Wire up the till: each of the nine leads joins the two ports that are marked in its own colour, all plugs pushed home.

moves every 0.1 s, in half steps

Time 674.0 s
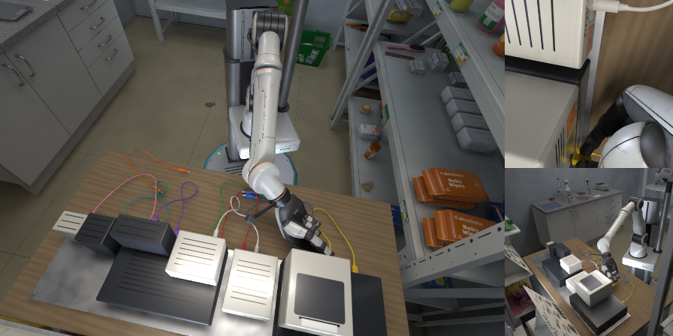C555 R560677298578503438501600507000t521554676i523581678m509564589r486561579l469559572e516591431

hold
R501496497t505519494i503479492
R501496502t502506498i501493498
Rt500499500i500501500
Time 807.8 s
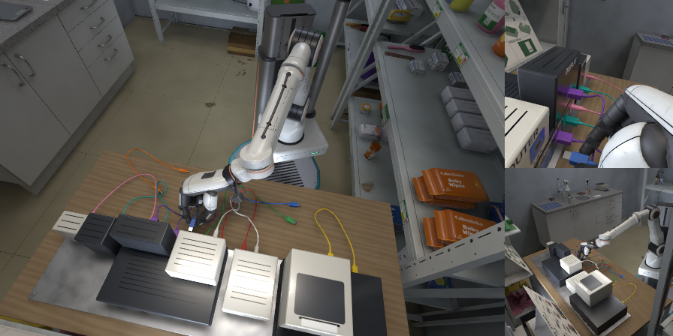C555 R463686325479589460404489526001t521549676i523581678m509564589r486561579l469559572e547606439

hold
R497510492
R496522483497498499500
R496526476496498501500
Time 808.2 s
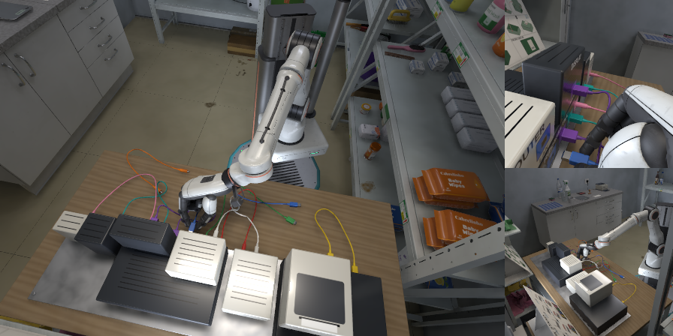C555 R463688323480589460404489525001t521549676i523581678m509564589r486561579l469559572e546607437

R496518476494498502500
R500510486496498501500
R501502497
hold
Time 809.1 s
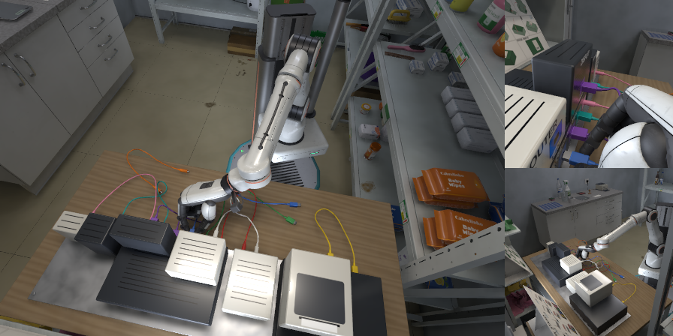C555 R462691319480588457404490525001t521549676i523581678m509564589r486561579l469559572e545608435

R501498497
R501498497
hold
hold
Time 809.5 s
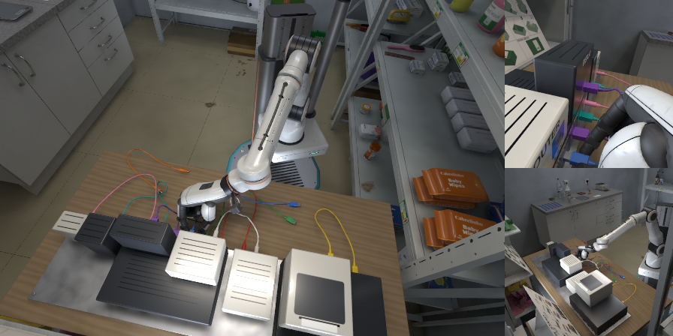C555 R462691319480588457404490525001t522549676i523581678m509564589r486561579l469559572e545608434

hold
hold
hold
R500498500t503522492i503478491
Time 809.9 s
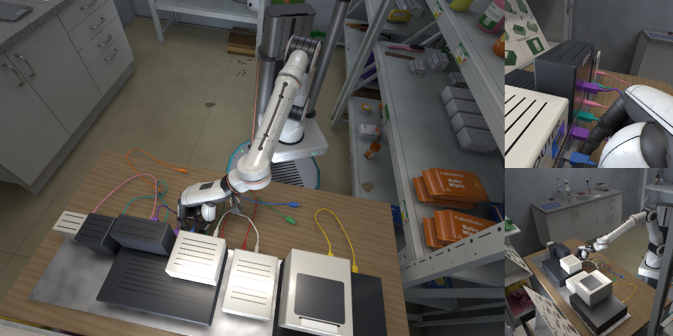C555 R462691319480588457404490525001t522549676i523581678m509564589r486561579l469559572e545608434

R501498497498502501500t503525491i504475490
R501500494
R502500492497504499500t504526491
R501500490497504499500t504525491i504474489
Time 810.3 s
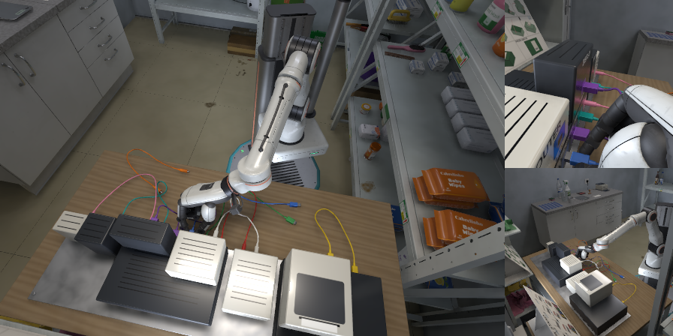C555 R462691318479588457404490527001t521550676i524581678m509564589r486561579l469559572e544609433

R502500489
R501500490498502501500
hold
R502498492498500501500
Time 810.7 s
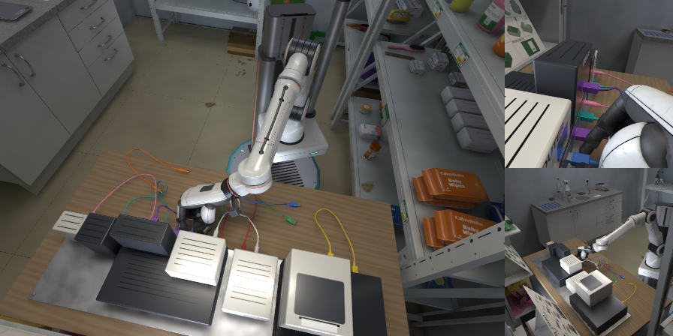C555 R462692317478587456405490529000t520551675i524581678m509564589r486561579l469559572e544609432

hold
hold
R501498497t504518494i502480492
R500498500t501506499i500493498
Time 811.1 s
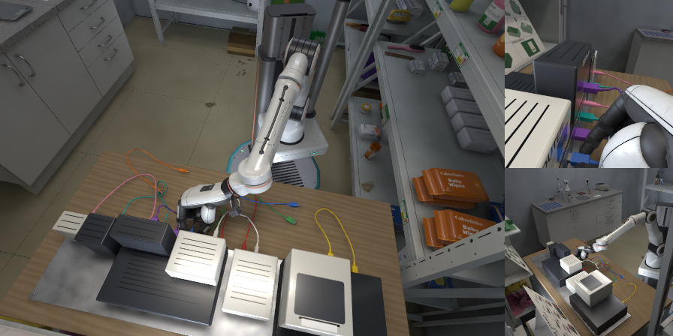C555 R462692317478587456405490529000t520551675i524581678m509564589r486561579l469559572e544609432

R500498500t500499500i500501500
R499498503t500499500i501501500
R502500511500498500500t501498500i501501500
R504502521503494501500t500498500i500502500
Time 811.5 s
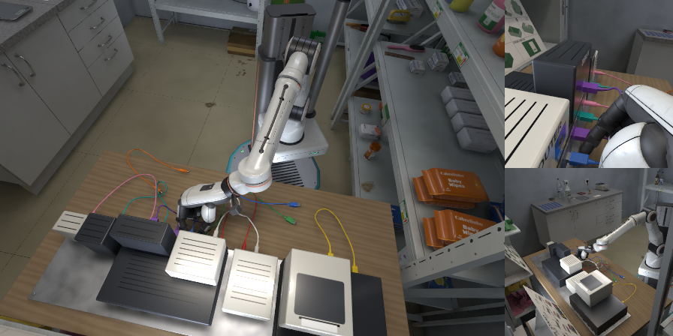C555 R462692318478587456404490528005t520548676i524584679m509564589r486561579l469559572e545609433

R507500524504494499500t500497500i500503500
R504498521
R503500512502498499500t500499500i499504500m500498504r500498503l501498503
Rt501500500i498502499m500499506r500499505l500499505
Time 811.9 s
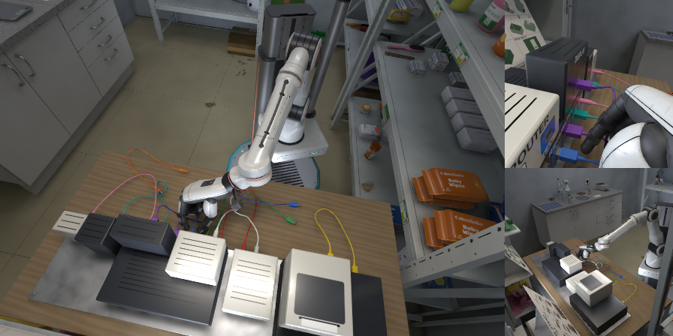C555 R463692322480588457404490524008t520546676i523588679m509562591r486560581l469558574e545607436

Rm500496508r500496507l501496506
R501498502t501499501m500500509r500498508l501498507
Rt501501501i500497500m499501510r500498509l501499508
R499496503t501504500i500496500
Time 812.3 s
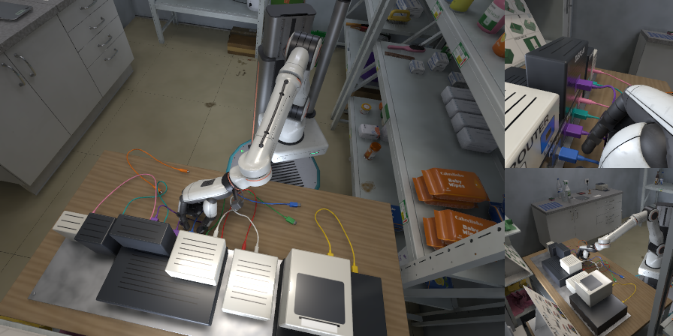C555 R463692322480588457404490525008t521545677i522588678m509561601r486557590l469555582e545607436

R499494503t501505500i500496500
Rt500505500i500495500
Rt500504500i500496500
Rt500504500i501495500
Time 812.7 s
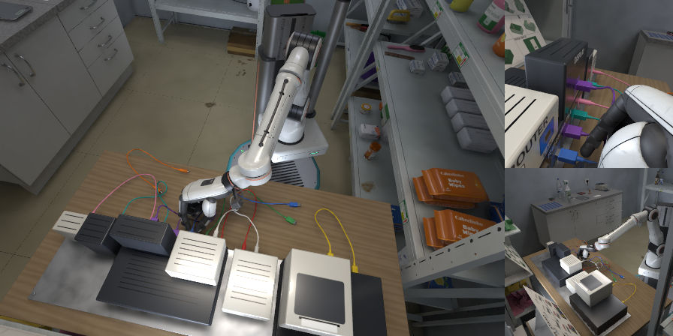C555 R463692322480588457404490525000t521552677i523581678m508562605r486557594l470556585e546607437

Rt500504500i501495500
R499498498t500504500i501495500
R499498496t500504500i500495500
R499498496t500504499i500495499l501500499
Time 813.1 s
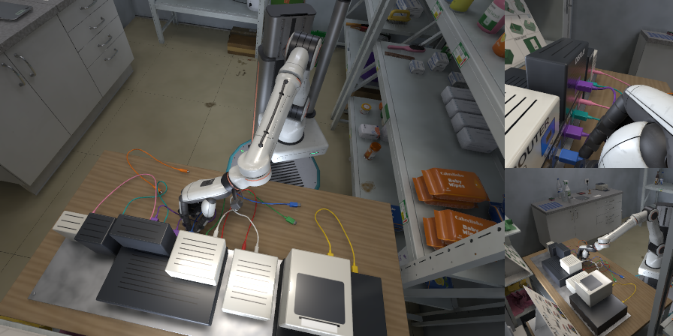C555 R463692321480588457404490525000t520555677i523578679m508562605r486557594l470556585e545607436

R499498496t502512497i502488496m501500497r500501497l501500497
R499498496t503519494i503481493m501500495r500500496l501500496
Rt503520493i503480492r500500496
Rm500500495r500500496l501501496
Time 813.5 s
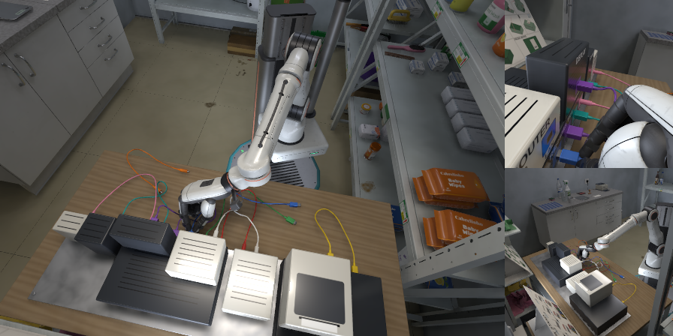C555 R462692321480588458404490525000t520557677i523577679m509562600r486557589l470556581e545608436

Rm500500496r500500496
Rm500500496r500501496l501501497
R502498496m500500496r500501496l500501497
R503498493500502500500
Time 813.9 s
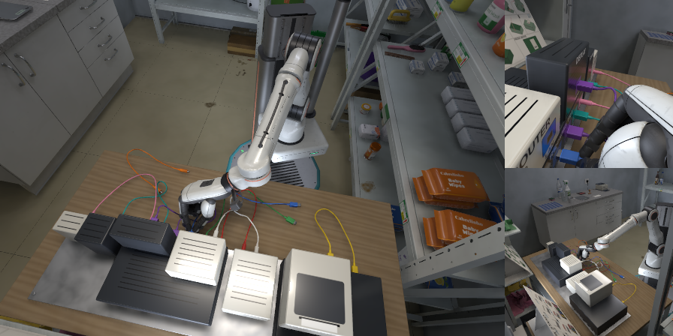C555 R462692321480588457404490525000t520557676i523577679m509563595r486557585l470557577e545608436

R503498491500504500500m500500496r499501496l500501497
R502498489500504500500m500500496l500501497
R503496486
R502498484500502500500m500501497r500502498l500501498
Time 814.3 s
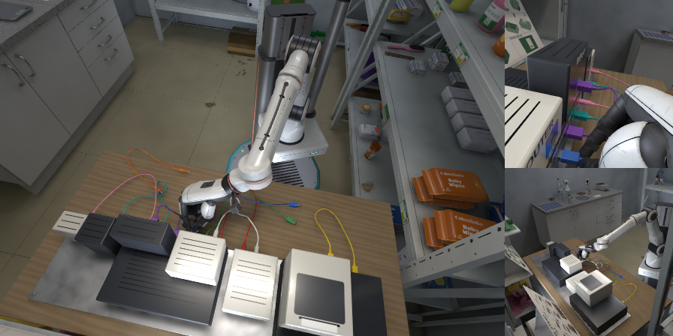C555 R462691320479589459405490528000t518557676i523578679m509563591r486558581l469559573e545608434

R502498484500502500500
hold
Rr499502499
R502498489
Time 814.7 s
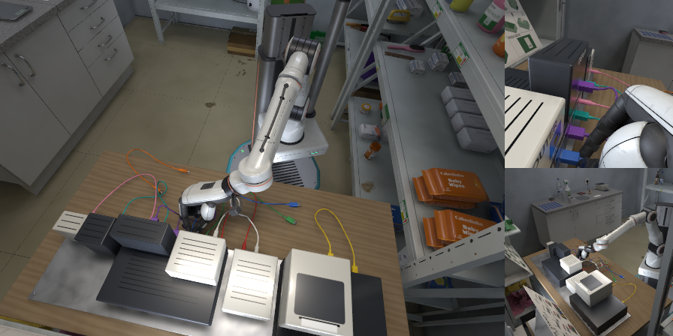C555 R462691320478589460405490529000t519557676i523578679m509564589r486560580l469560572e545609432

hold
hold
R502498496t504517494i503480493
R503498501t504510496i502487495m500500503r500499502l501499502
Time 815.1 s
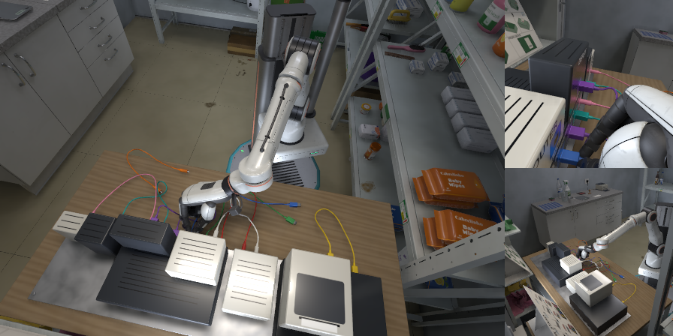C555 R462691320478589459405490529000t519557676i523578679m509564589r485561580l469560572e545609433

R503498501500500500500t503496499i500501498m500499506r500499505l501498504
R502498499t503488500i499511499m499498513r501495510l501497510
Rt502487501i499513500m499499507r500497511l501498506
Rt501488501i498512501l500499503
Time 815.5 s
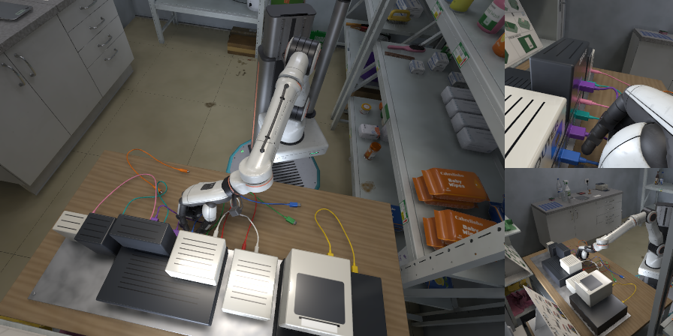C555 R463691319478589460405490529009t522545676i522588678m509562600r486556591l470556581e545609432

Rt500495500i499504500m500500503r500501504l500500502
Rt500499500m500500503
Rt500501500i500499500m500500503l501500502
Rm500500503l501500502
Rt500501500m499500503
Rl500499501
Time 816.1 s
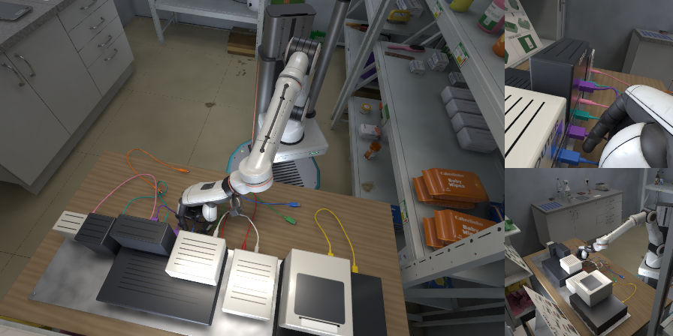C555 R463691319478589460405490529012t521543676i522590678m509562605r486557594l470556584e545609433

R502494503l500499501
R504476514i501500500
R508454526
R513434544m499500500
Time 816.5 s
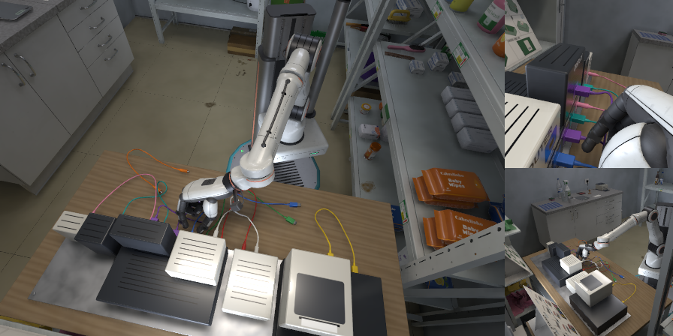C555 R463687322478589459405490529012t522543676i523590678m508562605r486557594l469555585e546607436

R519428557
R522426565
R523430567m499500500
R518446555
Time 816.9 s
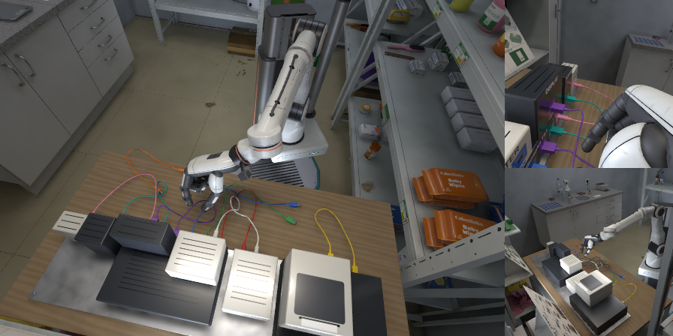C555 R468671335478589459405490529012t522543676i523590678m507562605r486557594l470555585e552603451

R514462539i501500500m499500500
R508484519m499500500
R502494506i501500500
Rm499500500
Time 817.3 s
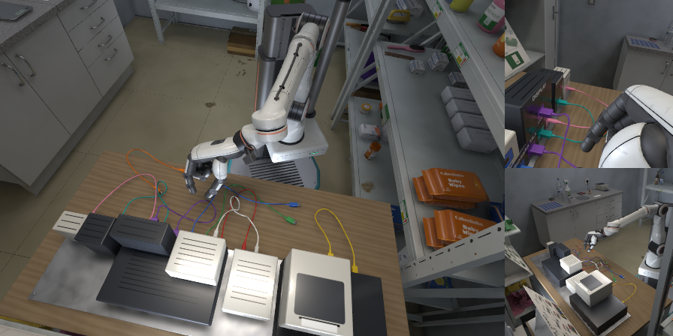C555 R470666340478589459405490529012t522543677i525589678m506562605r486557594l470555585e554602457

Rm499500500
Rm498500500
hold
Rt500499501i502504501m497499500
Rt499486503i500518503m499499500
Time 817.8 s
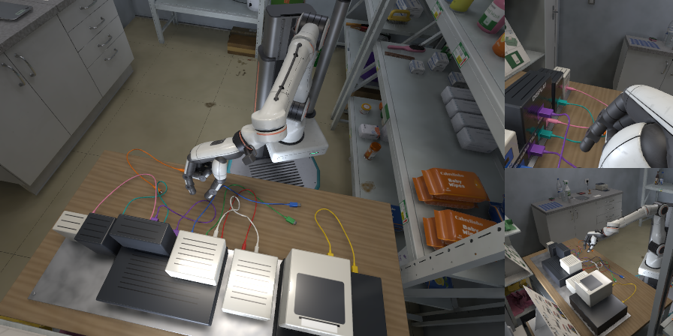C555 R469666340478589460405490529013t521542677i527590679m504562606r486557594l470555585e554602456

Rt499466503i501539503m499500500
Rt500453500i502549499m499500500
Rt501457496i503538496
Rt501474495i502521495m499500500
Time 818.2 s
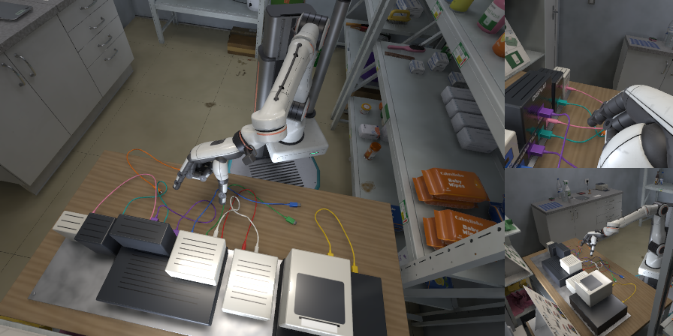C555 R469666340478589460405490529091t521491677i530644678m503562606r486557594l470555585e554602456

Ri497508497
Rt500496499i495502499
Ri500504499
Ri500504498
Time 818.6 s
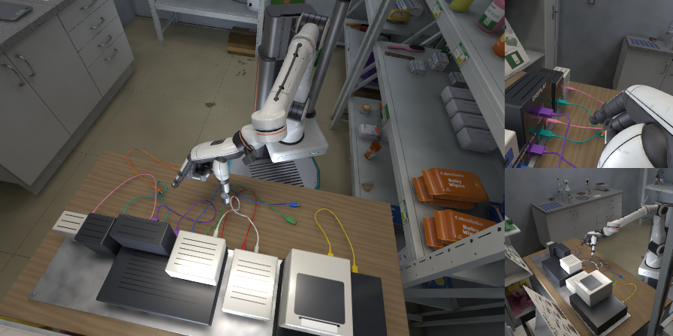C555 R469666340478589460405490529099t521484675i527647677m503562606r486557594l470555585e554602456

Ri500502499
Ri497502499
R509502503500494500500t500505501i496496500
R526506507501486502500t500511501i497490500
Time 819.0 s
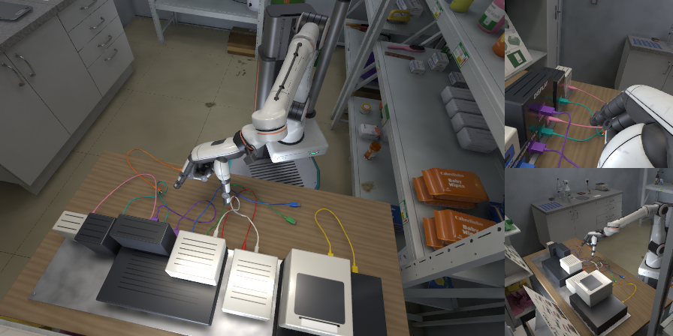C555 R470667340479589459404490528096t521485676i526644678m503562605r486557594l470555585e554602457

R542508508501478502500t500513501i498489500m501500500
R550510510500470500500t500513500i499491499
R551512512500464500500t500512500i499492499
R548510511501462502500t500513500i499488500
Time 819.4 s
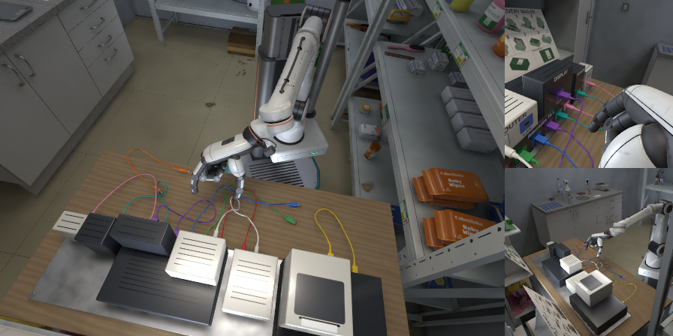C555 R480669342487589457401489507072t522503676i524630678m504562605r486557594l469555585e558601468

R544510509502462499500t500513500i499487500
R543510507502462499500t500512500i499487500
R542510508502462499500t500510499i499488494
R542508508502464499500t500509494i499488488
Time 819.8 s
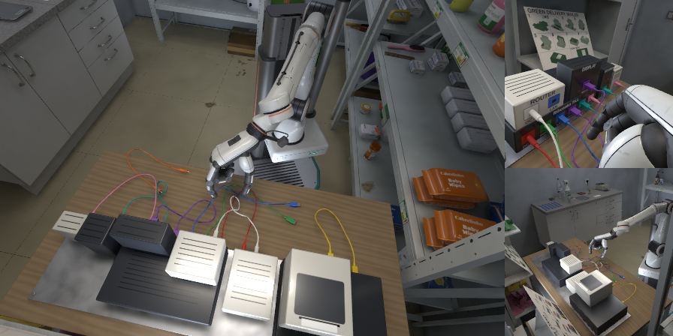C555 R492672343500590456404489476045t522519676i523611675m504561605r486557594l469555585e562602477

R541508507500464500500t500510486i500488481
R539510508500462500500t500508485i501489485
R536510507502462499500t500503492i501490491m501501500
R535506505502464499500t501505491i501489497
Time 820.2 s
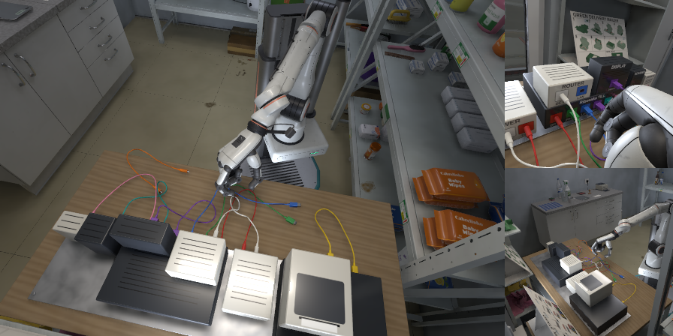C555 R501674345511590459414488451030t522529661i524599657m504561604r486557594l470555585e565603482

R535506505502466499500t502510493
R535506505500466500500t502511494i500494499
R537508504500466500500t501508498i500494499m500501502
R536508503501464497500t501505500
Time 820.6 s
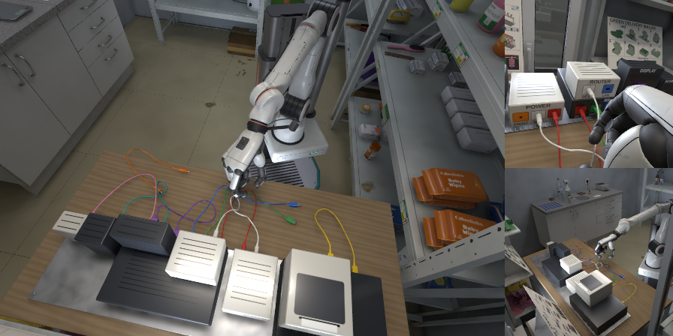C555 R509676346520591464428488431016t524541654i524596658m504560603r486557594l470555585e567603483

R538508503501462497500t500498500i500497499
R538508503500462500500t500501499i500494497m500502500r500500498l501500498
R541508504500462500500t500501500i500495499m500502502r499500500l501500500
R542508505501462497500t500501499i500495498m500502502
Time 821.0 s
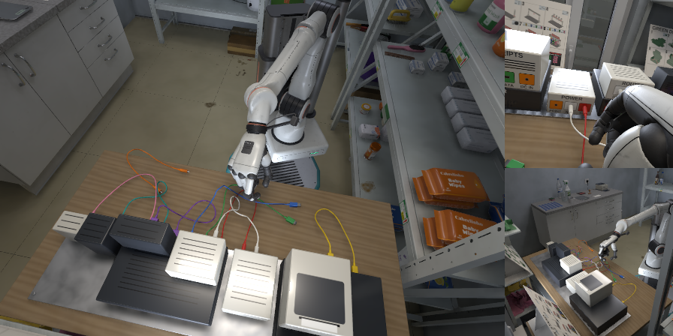C555 R516678347527592471447489416015t524541654i524595657m504560602r486557593l470555584e567603481

R544510504501462497500t500504498i501492497m500502499r500501497l500501497
R545512503502462499500t500499500i500498499m500502503r500500501l500500501
R547514505502464499500t501502500i501495498m500501502r500500499l500500499
R549518505501464497500t501505499i501492497m500501498r500501496l501501497
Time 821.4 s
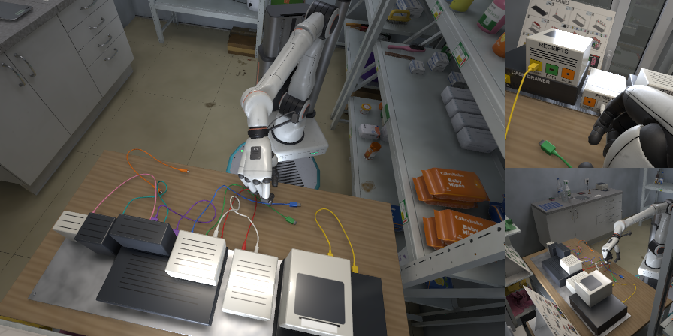C555 R526681349534592480472490405014t524542653i525594657m504560602r486557593l469555584e565602478

R547530505501464497500t501508498i502488496m500500495r500500496l501501496
R542546505502466499500t500499502i500499501m500502505r500500503l501499502
R531554503502476499500t499498502i499501501m500502507r500499504l500499504
R516552502t499495502i498503502m499502505l500500503
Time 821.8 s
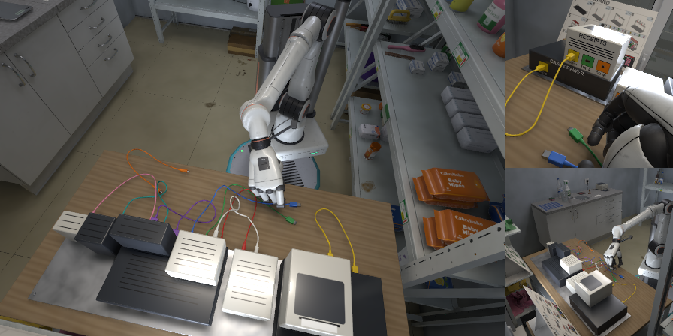C555 R535692351537592490495491401010t525545654i525592657m504560603r486557593l470555584e561601472

R503538501m499501502r500500501l500500501
Ri499498500m499501502
R500502500
Ri500497499
hold
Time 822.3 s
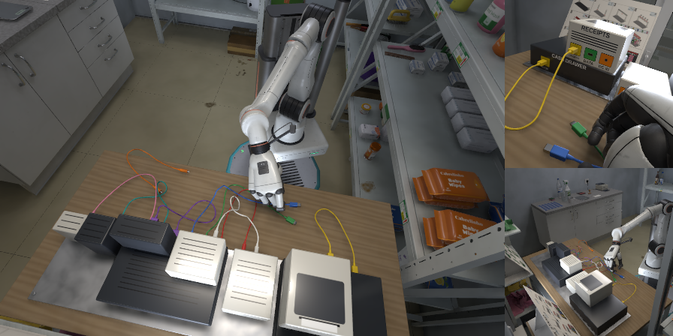C555 R535695350538592490495491401012t524543655i526593657m504560603r486557594l469555584e560601470

hold
hold
R500500500
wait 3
R519502497500498500500
R539506493
R549514491
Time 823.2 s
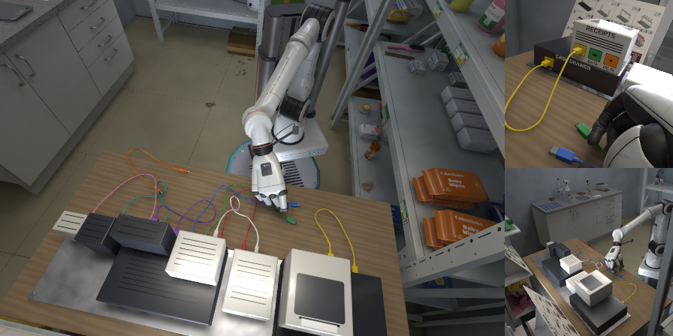C555 R539696350538592491496491400012t524543655i526593657m504560603r486557594l469555584e560601471

R548522492499500498500
R531532496
R511534498499500498500m499501502
R500524500
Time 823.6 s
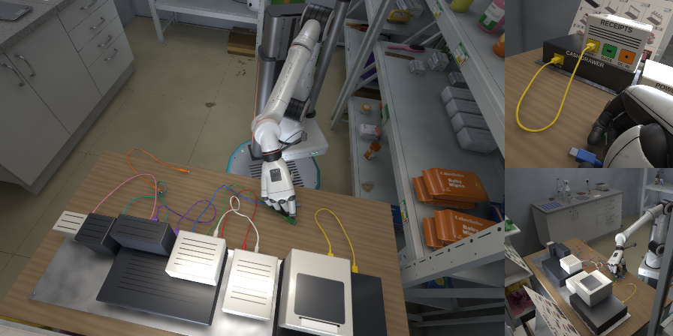C555 R546702348539592491496491400012t524543655i526593657m503560603r486557594l470555584e559601470

R498512501i500498499
R498506501
R500508500
Rt499499501i500498499
hold
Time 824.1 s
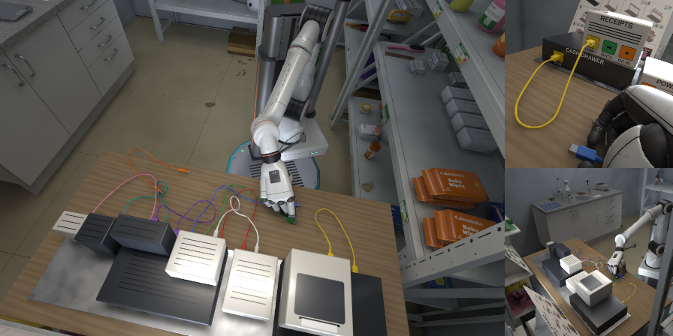C555 R546704348539592490496491400012t525543653i526593657m503560603r486557594l470555584e559601469

hold
Rt499503502i500495500m500502502
Rt499503501
Ri500494499
Rt499502501i500493499
hold
Ri500493499
Rt499502501i500493499
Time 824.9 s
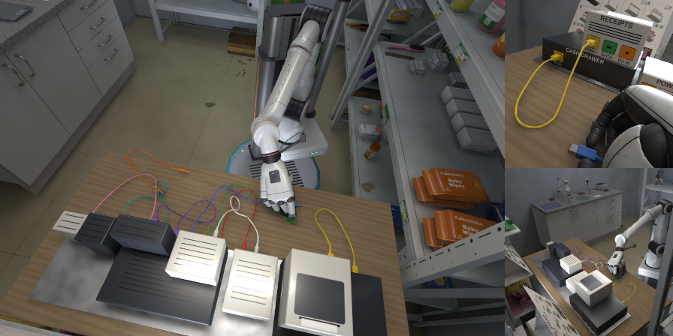C555 R546704348539592490496491400006t526547654i527590659m503560603r486557594l470555584e559601469

Ri500492498
Rt498502501i500492498
Rt498502501i500492498
hold
Rt498502500i500492498
Rt498502500
Ri501492498
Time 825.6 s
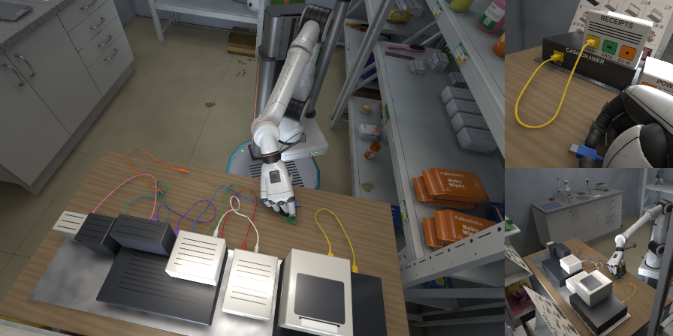C555 R546704348539592490496491400002t526550654i527587659m503559602r486557594l470555584e559601469

Rt498502501i500492498m501502503
Rt499502501i500492498m502502503
Rt499500500i499495497m503502502
Rt500505498i500490494m503502499r500501497l501501497
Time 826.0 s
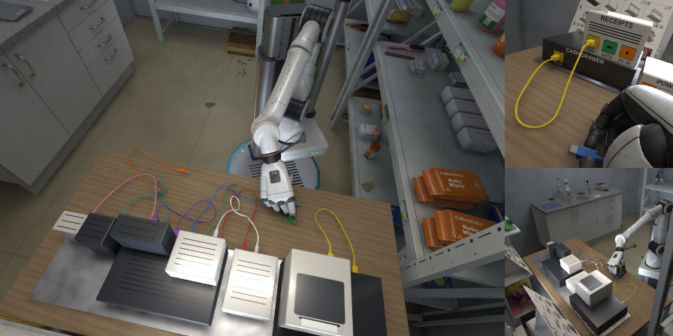C555 R546704348539592490496491400000t526550654i527584658m505560603r486557593l470555584e559601469

Rt500511495i501485491m502500496r500500496l501501496
Rt501513495m502500495r500500496
Ri502486493m501500495r500500496l501501496
Rm501500496r500500496
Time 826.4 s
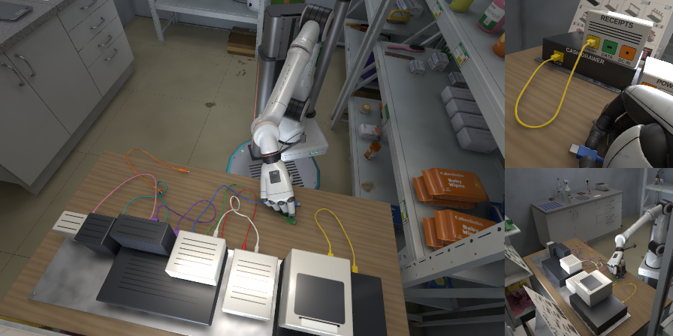C555 R546704348539592490496491400000t526551653i527582657m508561598r486557589l470557580e559601469

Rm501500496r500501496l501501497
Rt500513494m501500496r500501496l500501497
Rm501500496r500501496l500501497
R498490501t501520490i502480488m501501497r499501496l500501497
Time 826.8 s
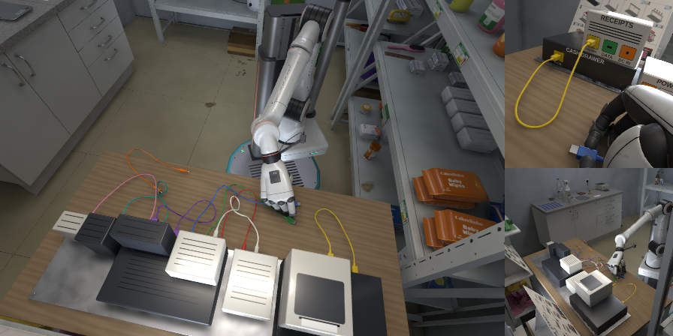C555 R546704348539592490496491400000t526551653i527582657m509561593r486558584l470558576e559601469

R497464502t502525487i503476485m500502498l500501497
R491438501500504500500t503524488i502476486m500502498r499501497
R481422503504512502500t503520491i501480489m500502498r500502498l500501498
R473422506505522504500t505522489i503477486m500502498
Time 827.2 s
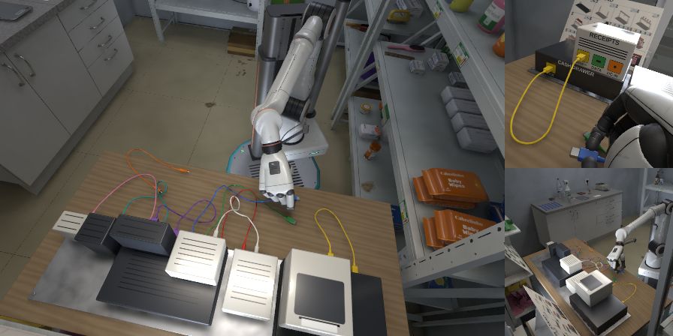C555 R543690349537592489490492401000t522551654i525583658m509563589r486560580l469560572e562601475

R467430505505530504500t506525486i505475484r500502499
R463438506508534504500t507526485i506474483
R460442505509536506500
R457442505507536507500
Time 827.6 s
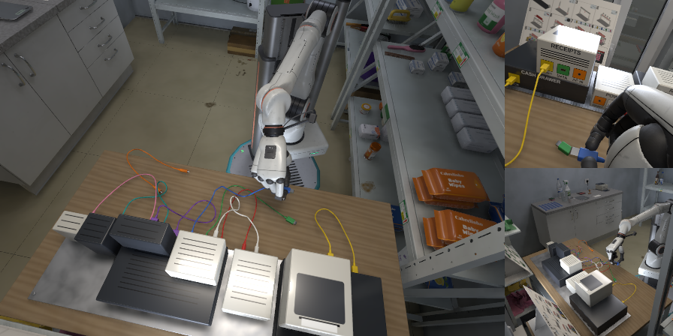C555 R535677350531594484465496407001t522551654i525583658m509564589r486561579l469560572e566603484

R457442507507536507500
R456444506509536506500
R456442506509536506500
R456444503507534507500
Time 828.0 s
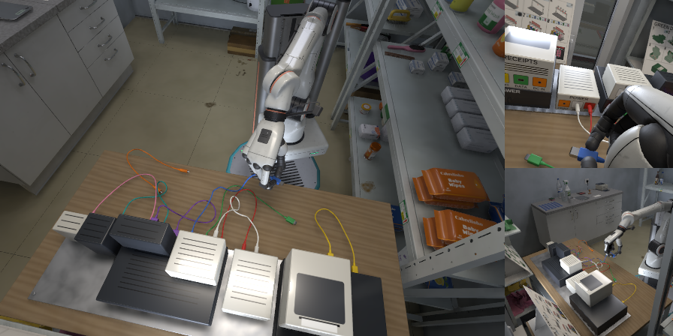C555 R525665351523595482441499419001t523551654i525583658m509564589r486561579l469560572e567604487

R455444504508534509500
R455446504510536508500
R452448503509536506500
R449452503506536506500
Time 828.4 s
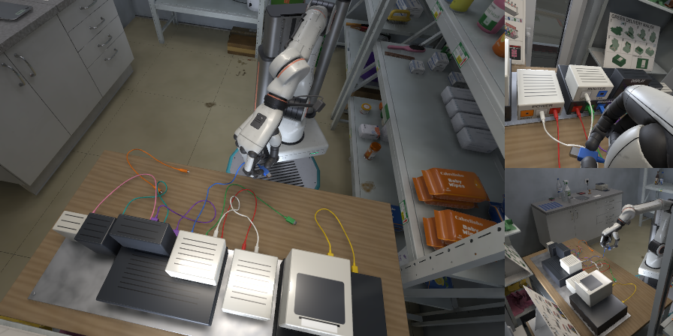C555 R514653352515597481422500437001t523551654i525583658m509564589r486561579l469560572e565603485

R445452501502536503500
R441458498498536501500
R434468498496536501500
R430480496493536500500
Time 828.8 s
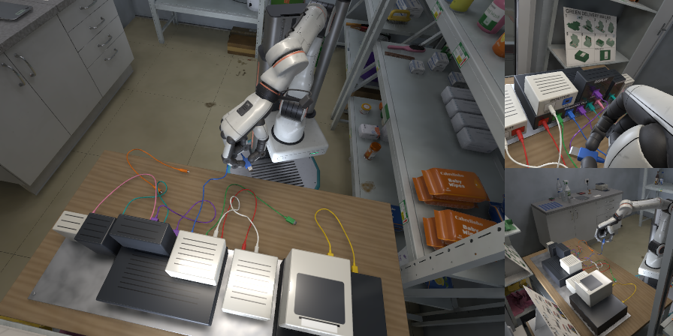C555 R501645351509597476408499460001t523551654i525583658m509564589r486561579l469560572e563602480

R429490495493536500500
R427498491493536500500
R424508491493536500500
R427516488492536498500
